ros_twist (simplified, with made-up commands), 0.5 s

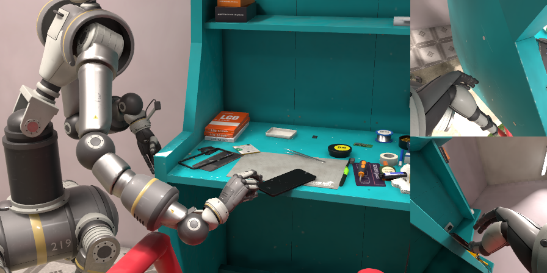R 465 -617 772, 95 16 -25, 26 1 97, 25, tips 12 20 104, 20 58 106, 5 58 105, -8 34 55, -18 33 50. L 356 -233 725, -15 -90 -41, -48 -30 83, 81, tips 13 10 103, 18 -89 104, 3 -89 105, -11 -90 102, -24 -88 86. Camera -229 -1834 1407, 39 86 -34, 90 -43 -3

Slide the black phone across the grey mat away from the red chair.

right_twist: {linear: {x: 0.001, y: -0.001, z: 0.088}, angular: {x: 0.50, y: 0.44, z: -0.50}}
right_gripper: {position: 0.034}
right_thumb: {thumb_x: 0.000, thumb_y: -0.010, thumb_z: 0.001}
right_index: {index_x: 0.000, index_y: 0.010, index_z: 0.000}
right_middle: {middle_x: 0.000, middle_y: 0.012, middle_z: 0.001}
right_ring: {ring_x: 0.000, ring_y: 0.000, ring_z: 0.000}
right_little: {little_x: 0.000, little_y: 0.000, little_z: 0.000}
left_twist: {linear: {x: 0.000, y: 0.000, z: 0.000}, angular: {x: 0.00, y: 0.00, z: 0.00}}
left_gripper: {position: 0.081}
left_thumb: {thumb_x: 0.000, thumb_y: 0.000, thumb_z: 0.000}
left_index: {index_x: 0.000, index_y: 0.000, index_z: 0.000}
left_middle: {middle_x: 0.000, middle_y: 0.000, middle_z: 0.000}
left_ring: {ring_x: 0.000, ring_y: 0.000, ring_z: 0.000}
left_little: {little_x: 0.000, little_y: 0.000, little_z: 0.000}
